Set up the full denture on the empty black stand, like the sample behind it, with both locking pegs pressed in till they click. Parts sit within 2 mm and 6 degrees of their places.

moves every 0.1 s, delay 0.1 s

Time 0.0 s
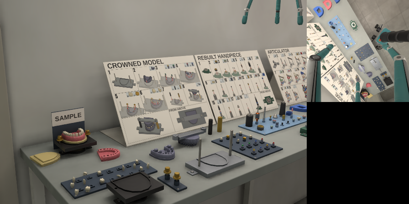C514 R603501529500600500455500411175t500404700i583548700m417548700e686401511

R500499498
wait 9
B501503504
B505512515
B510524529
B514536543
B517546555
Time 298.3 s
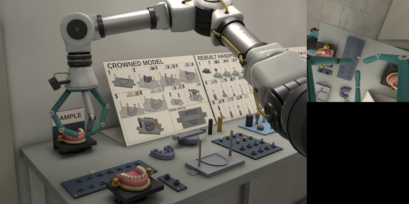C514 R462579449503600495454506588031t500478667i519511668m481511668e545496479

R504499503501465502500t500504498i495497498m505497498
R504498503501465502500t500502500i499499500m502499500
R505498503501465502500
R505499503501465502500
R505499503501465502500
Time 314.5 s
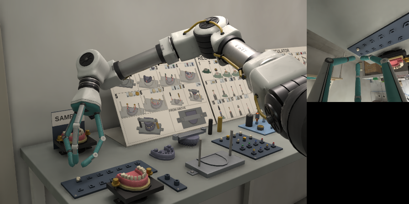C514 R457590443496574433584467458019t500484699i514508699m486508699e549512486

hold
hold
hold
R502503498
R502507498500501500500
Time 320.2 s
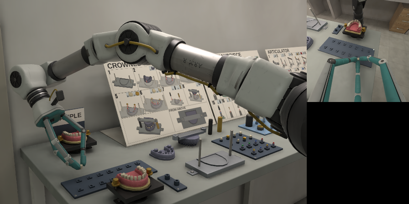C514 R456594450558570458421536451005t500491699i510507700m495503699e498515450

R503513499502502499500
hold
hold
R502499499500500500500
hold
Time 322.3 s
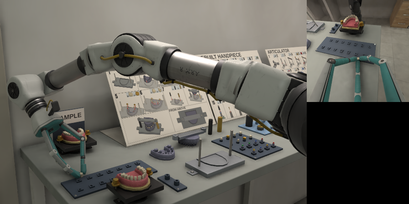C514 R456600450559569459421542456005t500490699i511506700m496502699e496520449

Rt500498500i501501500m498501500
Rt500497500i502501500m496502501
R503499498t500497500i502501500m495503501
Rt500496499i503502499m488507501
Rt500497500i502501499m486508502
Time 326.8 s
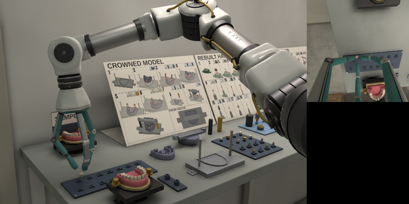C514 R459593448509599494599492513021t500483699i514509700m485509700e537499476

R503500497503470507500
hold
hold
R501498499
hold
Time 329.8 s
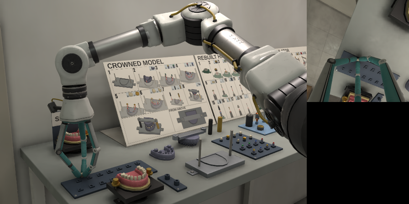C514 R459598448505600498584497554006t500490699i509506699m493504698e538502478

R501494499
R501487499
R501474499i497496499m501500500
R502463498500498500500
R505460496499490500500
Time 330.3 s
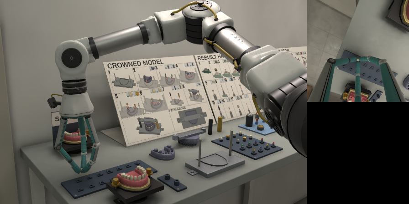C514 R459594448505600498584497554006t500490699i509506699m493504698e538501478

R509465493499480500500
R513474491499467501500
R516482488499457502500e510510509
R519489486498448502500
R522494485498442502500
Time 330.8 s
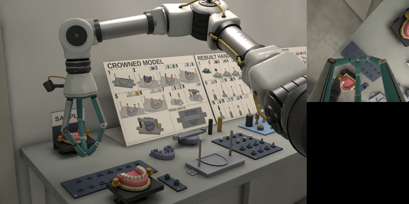C514 R463582445504600498557500582006t500490699i509506699m493504698e543499479

R523497484498438502500
R523498483498436502500
R524498482499436502500
R524498482499436502500
R524499482499435502500i497495498
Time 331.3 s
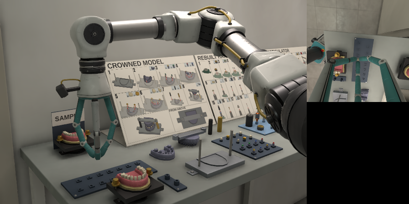C514 R472581438502600498471502596006t500490699i509506699m493504698e548505484

R524499483499435502500
R523499483499435502500
R523499483500436501500e507519509
R523499484500438501500e506517507
R521501485500443501500e505516506
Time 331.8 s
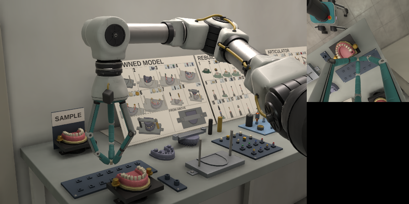C514 R481581432500600499406501533006t500490699i509505699m493504698e551511487

R516506488500459501500
R510510491500476500500
R505510495
hold
hold
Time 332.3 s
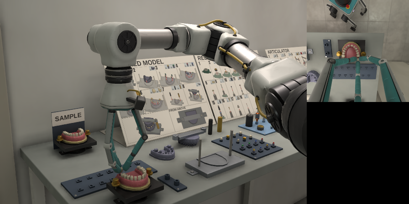C514 R486584428500600499401500487006t500490699i509505699m493504698e552515488

hold
hold
R501499499500500501500
hold
R501499498
R501500498500499500500
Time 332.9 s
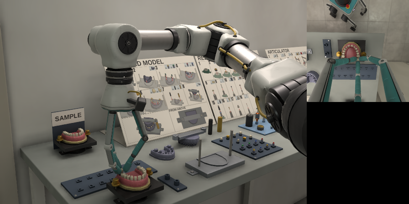C514 R486585428500600499401500487006t500490699i509505699m493504698e552516488

R501501498
R501502499i497497499
R501503499
R501503499
hold
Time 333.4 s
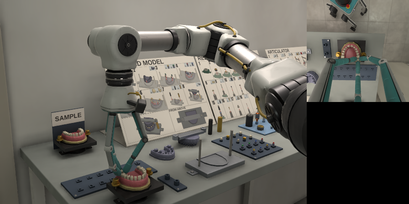C514 R486586428500600499401500486006t500490699i510505699m494504698e552516488

hold
hold
R501498499
R501496499
R502496499
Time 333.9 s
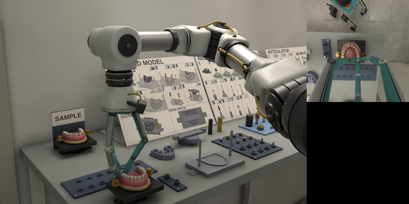C514 R486586428500600499401500486006t500490699i509506699m493504698e552516488

R502497498
R502499498
R501500498
R501502499
R501502499
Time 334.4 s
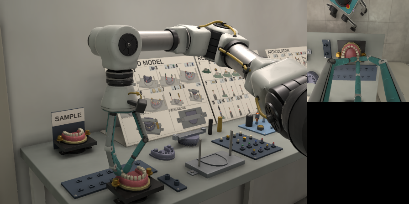C514 R487586427500600499401500486006t500490699i510506699m493504698e552515488

hold
hold
R501498499
R501496499
R501496500
hold
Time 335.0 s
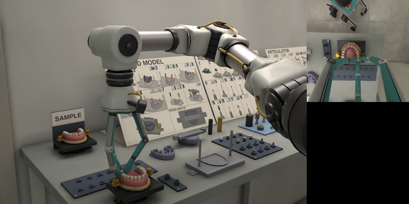C514 R487586427500600499401500486006t500490699i510506699m493504698e552515488

R502499500
R501500500
R501502500
R501502499
hold
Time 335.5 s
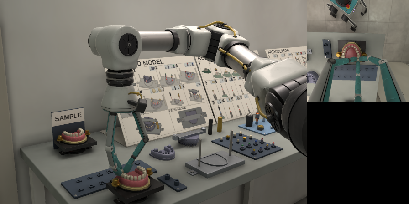C514 R487586428500600499401500486006t500490699i510506699m493504698e553516488

hold
hold
R501498499
R501496499
hold
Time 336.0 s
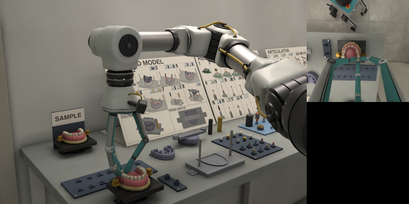C514 R487586428500600499401500486006t500490699i509506699m493504698e553516488

R500497498
hold
R499499498t500502499i496496498m502499499
hold
R500501498
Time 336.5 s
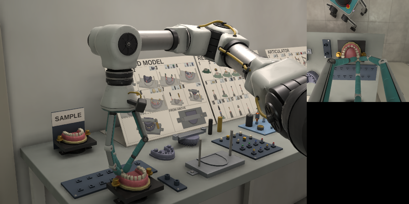C514 R486585428500600499401500486006t500490699i509506699m494504698e552515488

R501502499
R501502499
hold
hold
R501498499i497497499
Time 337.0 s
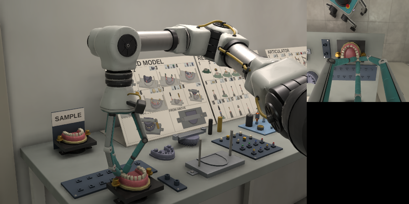C514 R486586427500600499401500486006t500490699i509505699m494504698e552515488

R501496499
R501495500
R501496501
R501499501
R501501500
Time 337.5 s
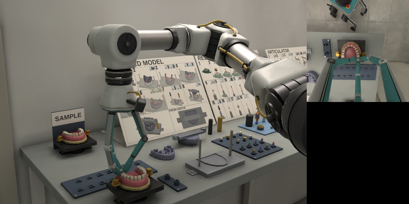C514 R486585428500600499401500486006t500490699i509506699m494504698e552515488

R501502499
R501502499
hold
hold
hold
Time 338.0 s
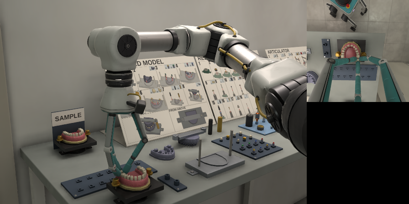C514 R486586428500600499401500486006t500490699i509506699m494504698e552516488

hold
Rt500501500i498498500m501500500
Rt500499500i500500501m500500501
Ri501500500m499500500
Rt500498500i502501500m498501500
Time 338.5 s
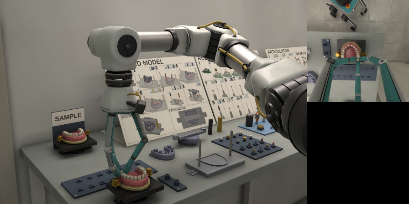C514 R486586428500600499401500486008t500489699i510506700m493504699e552516488

Rt500498500i502501499
Rt500497500i503502500m497502500
Rt500497500i503502500m495503500
hold
Rm496502501
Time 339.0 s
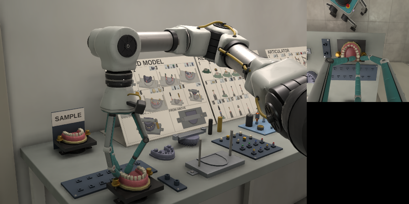C514 R486586428500600499401500486017t500485699i514508700m489507699e552516488

Rt500499500
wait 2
R501490499t500494500i505503500m495503500
R501481500t500489500i510505500m490506500
R500475505t500487500i512507500m488507500
R498475511
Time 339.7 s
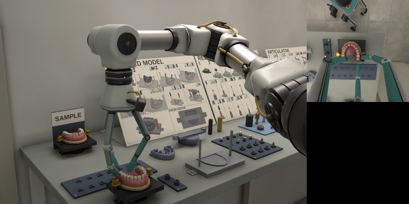C514 R486584428500600499401500486032t500477699i519511700m481511699e553515488

R496478520
R493481527
R492483531
R493484531
R496489522
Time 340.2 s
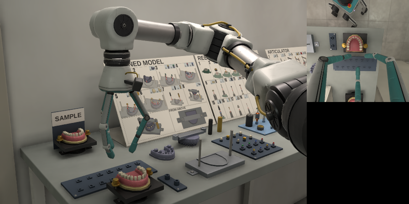C514 R484575437500600499401499486050t500469699i527516700m473516700e555517489

R498493511
hold
hold
hold
hold
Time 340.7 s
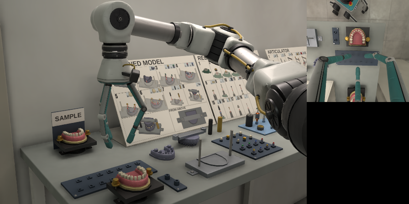C514 R482573443500600499401500486050t500469699i527516700m473516700e556518490

hold
hold
hold
hold
hold
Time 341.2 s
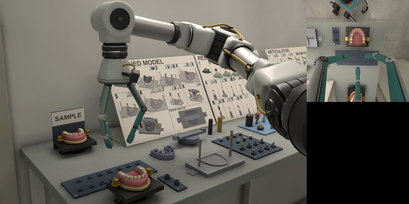C514 R482573443500600499401500486050t500469699i527516700m473516700e556518490

hold
hold
hold
hold
hold
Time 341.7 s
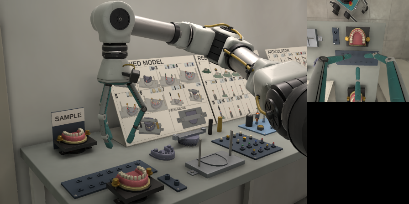C514 R482573443500600499401500486050t500469699i527516700m473516700e556518490

done
